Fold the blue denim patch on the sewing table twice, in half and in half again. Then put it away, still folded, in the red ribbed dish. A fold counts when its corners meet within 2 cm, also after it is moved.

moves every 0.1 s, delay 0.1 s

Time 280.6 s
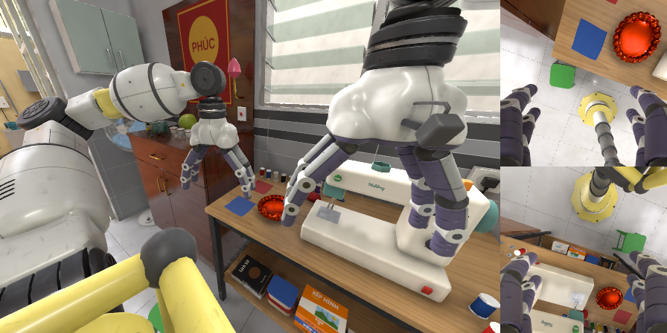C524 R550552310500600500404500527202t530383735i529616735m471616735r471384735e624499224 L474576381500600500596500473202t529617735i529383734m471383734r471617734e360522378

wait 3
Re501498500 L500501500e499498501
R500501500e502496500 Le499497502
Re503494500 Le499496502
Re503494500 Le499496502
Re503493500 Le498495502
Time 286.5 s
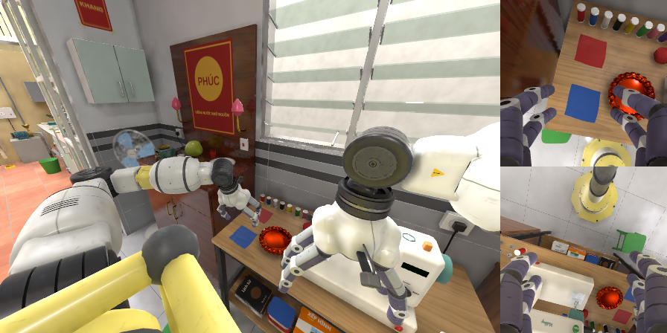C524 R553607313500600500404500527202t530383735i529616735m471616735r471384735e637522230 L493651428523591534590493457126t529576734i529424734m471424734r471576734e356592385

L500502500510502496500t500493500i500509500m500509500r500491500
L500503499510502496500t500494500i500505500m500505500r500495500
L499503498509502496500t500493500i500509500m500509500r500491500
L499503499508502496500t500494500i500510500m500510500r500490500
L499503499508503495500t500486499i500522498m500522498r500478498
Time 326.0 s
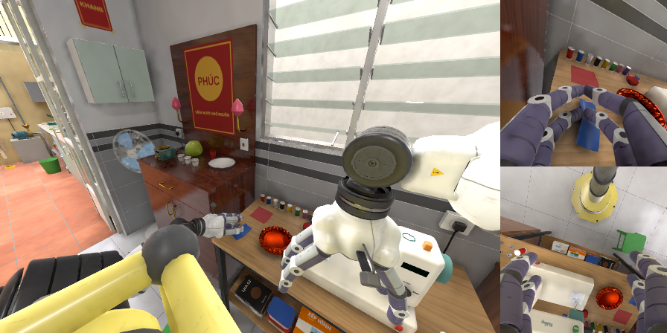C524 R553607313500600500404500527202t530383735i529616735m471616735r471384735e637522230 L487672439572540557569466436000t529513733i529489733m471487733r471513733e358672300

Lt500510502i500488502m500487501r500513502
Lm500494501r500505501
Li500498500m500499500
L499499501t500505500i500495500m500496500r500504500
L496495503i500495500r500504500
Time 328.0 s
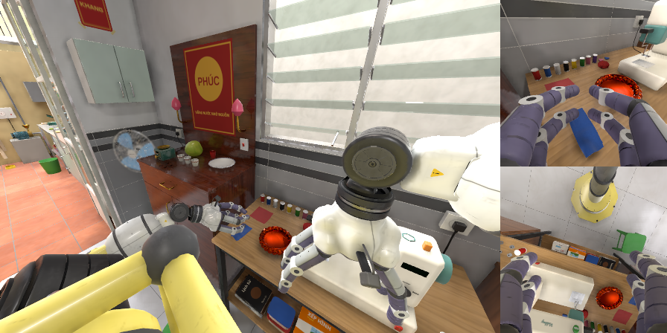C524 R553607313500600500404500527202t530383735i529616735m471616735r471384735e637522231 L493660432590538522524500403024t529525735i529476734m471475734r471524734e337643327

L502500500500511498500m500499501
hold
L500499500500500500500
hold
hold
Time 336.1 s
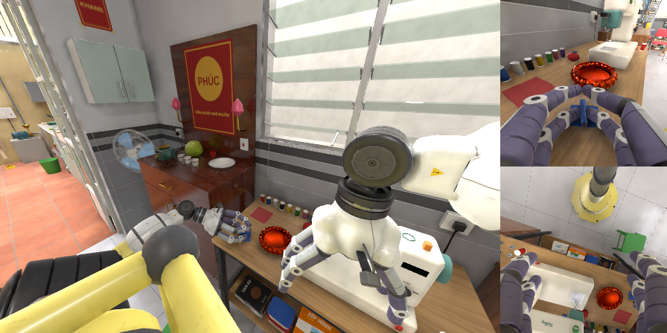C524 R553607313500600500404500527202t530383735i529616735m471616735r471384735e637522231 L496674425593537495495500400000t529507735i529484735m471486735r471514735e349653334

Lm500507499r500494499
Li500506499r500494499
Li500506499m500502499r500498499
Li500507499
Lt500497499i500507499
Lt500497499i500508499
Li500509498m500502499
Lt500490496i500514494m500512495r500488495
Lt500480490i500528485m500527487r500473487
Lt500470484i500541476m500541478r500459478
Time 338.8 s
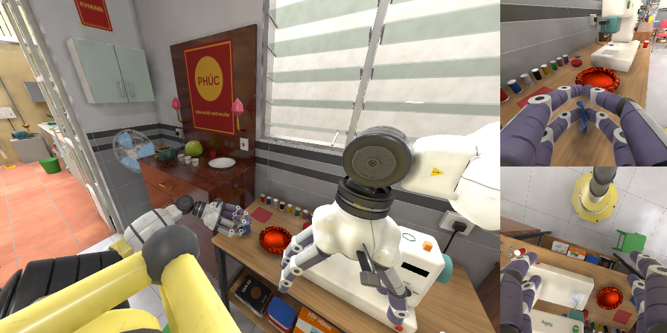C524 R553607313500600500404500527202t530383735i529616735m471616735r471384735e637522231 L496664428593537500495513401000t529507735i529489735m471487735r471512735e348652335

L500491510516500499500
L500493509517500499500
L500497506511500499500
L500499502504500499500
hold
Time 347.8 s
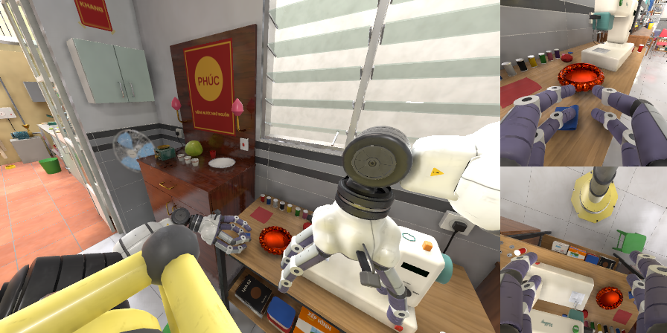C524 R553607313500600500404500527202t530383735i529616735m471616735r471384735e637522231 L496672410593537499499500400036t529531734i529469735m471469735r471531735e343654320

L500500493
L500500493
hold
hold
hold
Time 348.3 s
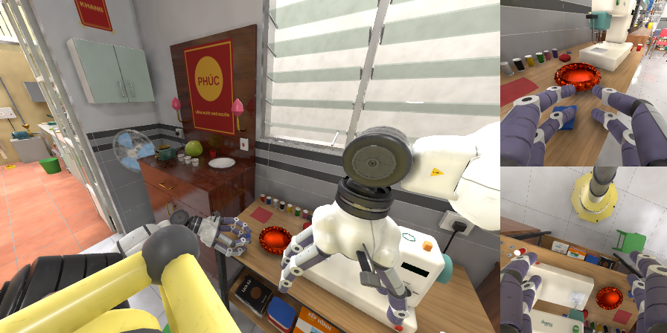C524 R553607313500600500404500527202t530383735i529616735m471616735r471384735e637522230 L496672408593537499499500400036t529531734i529469735m471469735r471531735e342654318

L500494500t500501500i500499500m500499500r500501500
L500488502t500502500i500498500m500498500r500502500
L499485506t500502500
L499487510t500503500i500497500m500497500r500503500
L498489516
L498489521
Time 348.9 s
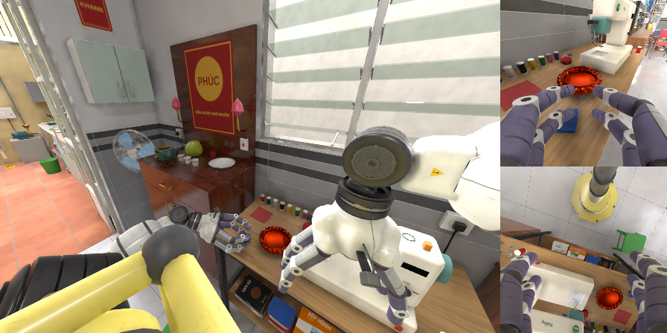C524 R553607313500600500404500527202t530383735i529616735m471616735r471384735e637522231 L495666410593538499499500400042t529534735i529466735m471466735r471534735e342651323

L497490524
L498491522
L499495514
L500497506
hold
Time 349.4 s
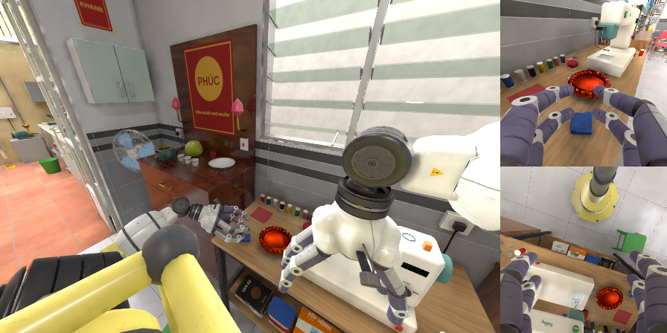C524 R553607313500600500404500527202t530383735i529616735m471616735r471384735e637522230 L494662420593537498498500400044t529535735i529465735m471465735r471534735e344650330

hold
L501510503500500500500t500499500i500501500m500501500r500499500
L502519506
L503521506
L502518504500500500500
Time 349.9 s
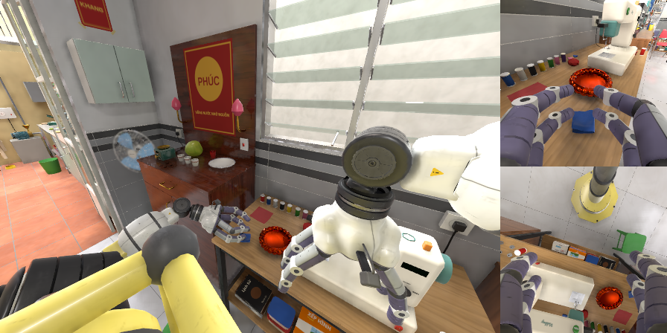C524 R553607313500600500404500527202t530383735i529616735m471616735r471384735e637522230 L495667421593537498498500400042t529534734i529466735m471466735r471534735e346652330

L501512501
L500511501
L500509501
L500509500
hold
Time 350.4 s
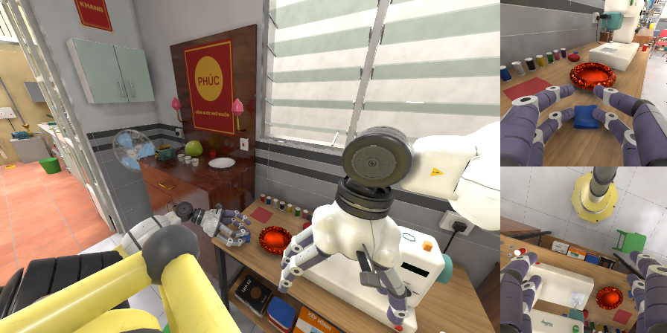C524 R553607313500600500404500527202t530383735i529616735m471616735r471384735e637522230 L495673422593537498498500400042t529534734i529466735m471466735r471534735e348654329

hold
L500502500
Lr500501500
hold
Lt500495500i500505500m500505500r500495500
Lr500496500
Lt500495500i500505500m500505500r500495500
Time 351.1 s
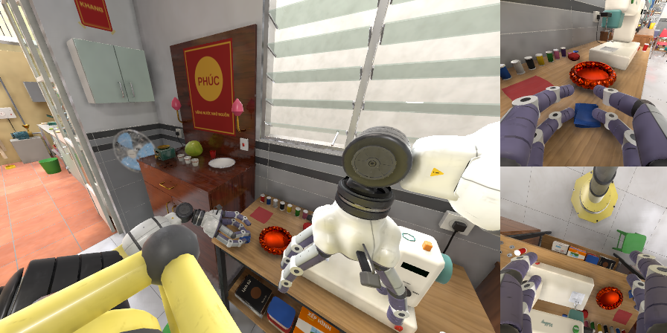C524 R553607313500600500404500527202t530383735i529616735m471616735r471384735e637522231 L495674422593537498498499400037t529531734i529469735m471468735r471532735e347654329

Lt500495500i500505500m500505500r500495500
Lt500495500i500505500m500505500r500495500
Lt500495500i500505500m500505500r500495500
Lt500495500i500505500m500505500r500494500
Lt500495500i500505500m500505500r500494500
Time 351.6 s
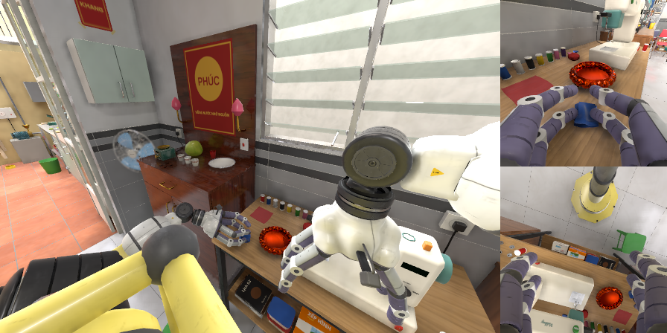C524 R553607313500600500404500527202t530383735i529616735m471616735r471384735e637522231 L495674422593537498498499400022t529523734i529476735m471476735r471527735e347654329

Lt500495500i500505500m500505500r500494500
Lt500495500i500505500m500505500r500494500
Lt500495500i500505500m500505500r500494499
Lt500495500i500505500m500505500r500493499
Lt500495500i500505500m500505500r500494499
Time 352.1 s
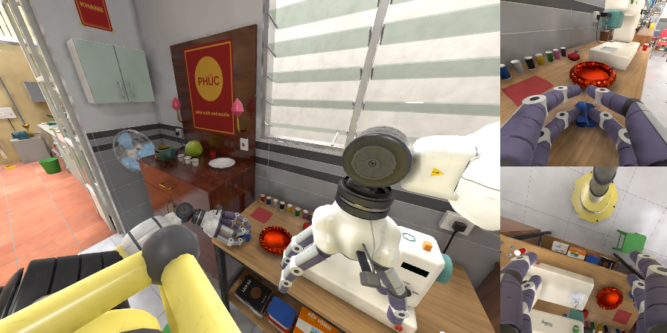C524 R553607313500600500404500527202t530383735i529616735m471616735r471384735e637522231 L495674422593537498498499400004t529514734i529484735m471484735r471520735e347654329

Lt500495500i500505500m500506500r500494500
Lt500495500i500505500m500506500r500495500
Lt500495500i500506500m500506500r500495500
Lt500495499i500507499m500507499r500494499
Lt500498499i500504499m500503499r500498499
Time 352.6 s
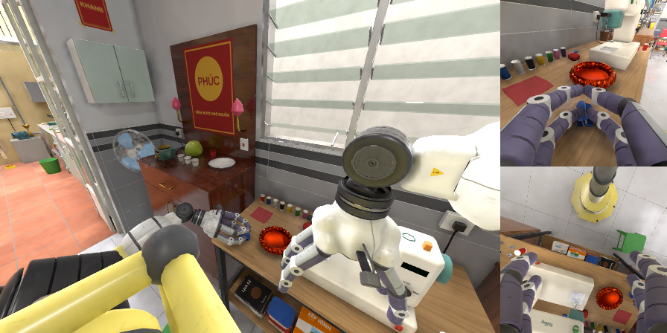C524 R553607313500600500404500527202t530383735i529616735m471616735r471384735e637522231 L495674422593537498498500400000t529508735i529489736m471490736r471515735e347654329

Lt500490496i500514494m500514494r500486495
Lt500480491i500529486m500528486r500472487
Lt500470484i500542476m500542476r500458477
Lt500469483i500546473m500545473r500455475
Lt500469483r500455475
hold
Lt500470483i500545473
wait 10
L501496500e497496502
L502490500
L504482499
L506478498
L509475498
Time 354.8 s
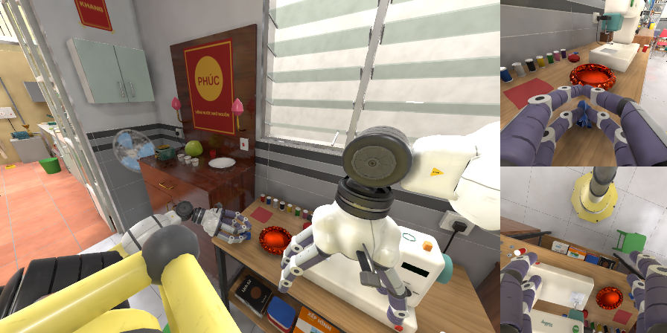C524 R553607313500600500404500527202t530383735i529616735m471616735r471384735e637522231 L497669422593537498498500400000t529507735i529489735m471490735r471515735e346651332

L513475498
L518476497500499501500
L524480495500498502500
L531486493500497504500
L537491493499495506500
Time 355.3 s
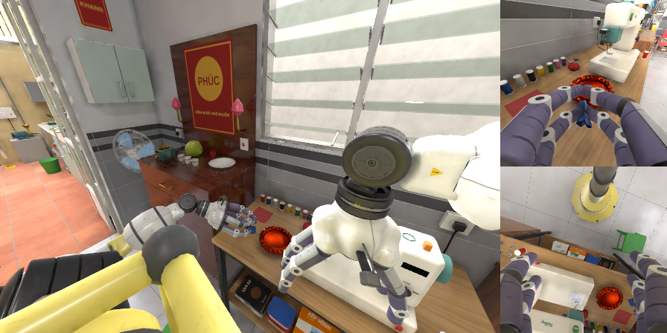C524 R553607313500600500404500527202t530383735i529616735m471616735r471384735e637522231 L506657420592540500500500400000t529507735i529489735m471490735r471515735e345644341

L543495492499494508500
L546497491500493508500
L543499491500494508500
L539499491500494507500
L535499493500495506500e520472542
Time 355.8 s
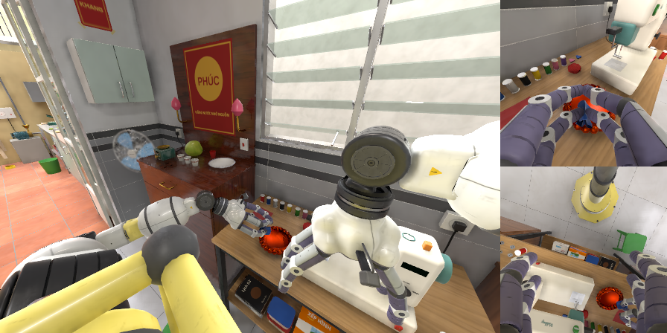C524 R553607313500600500404500527202t530383735i529616735m471616735r471384735e637522231 L527656416584553509511499401000t529507735i529489735m471490735r471515735e351629364

L529499494500496505500e519474536
L524500496499497504500e520483529
L522500496499497504500
L519500496499498503500
L511499498500499502500
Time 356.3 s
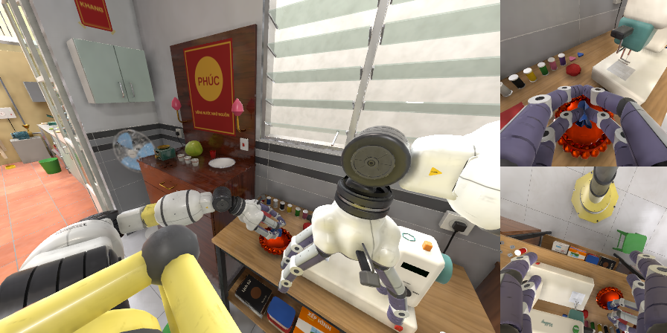C524 R553607313500600500404500527202t530383735i529616735m471616735r471384735e637522231 L541657414578561515519500402000t529507735i529489735m471490735r471515735e362622378

hold
hold
hold
hold
hold
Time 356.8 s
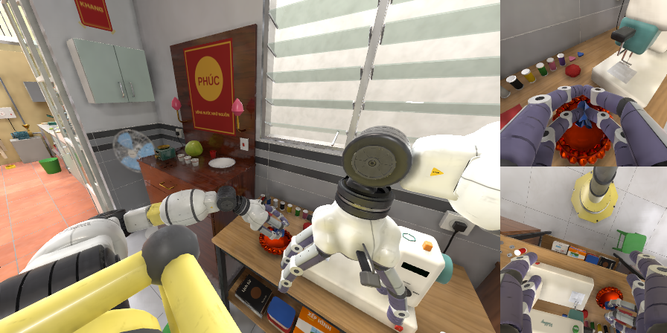C524 R553607313500600500404500527202t530383735i529616735m471616735r471384735e637522230 L542657414577562515519500402000t529507735i529489735m471490735r471515735e363623379

hold
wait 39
L500509500
L499517500
L499522500
L499520500
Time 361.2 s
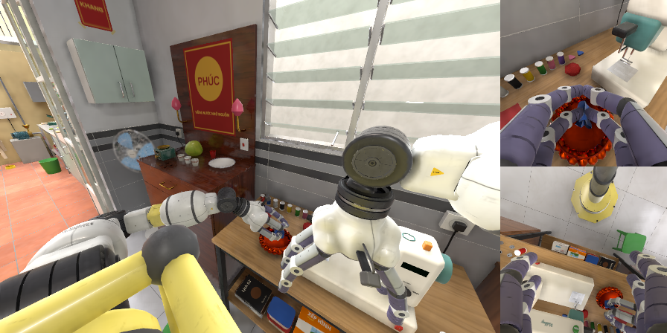C524 R553607313500600500404500527202t530383735i529616735m471616735r471384735e637522230 L542662414577562515519500402000t529507735i529489735m471490735r471515735e363625377

L499517500
L499514500
L499513500
L500511500
L500507500t500480489i500533482m500532482r500467483
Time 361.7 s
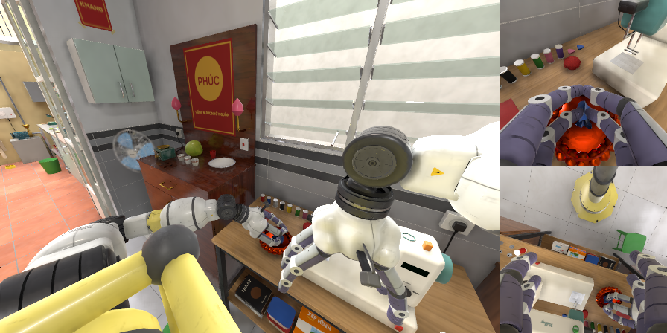C524 R553607313500600500404500527202t530383735i529616735m471616735r471384735e637522230 L542669414577562515519500402000t529507735i529489735m471490735r471515735e362628375

Lt500499496i500509493m500508493r500489494
Lt500513500i500491499m500491499r500505499
Lt500513501i500489500m500488500r500508500
Lm500488501r500510501
Lt500504500m500494501r500505501
